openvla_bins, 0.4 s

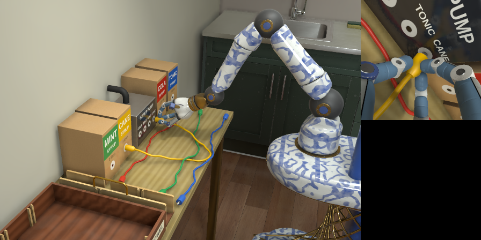R -75 -11 1663, -80 32 50, 5 -80 60, 12, tips 0 -20 145, 7 3 145, -12 7 145. Camera 838, 2 -88 -47

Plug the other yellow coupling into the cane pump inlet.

124 127 129 128 128 128 1 128 130 128 126 127 127 130 127 127
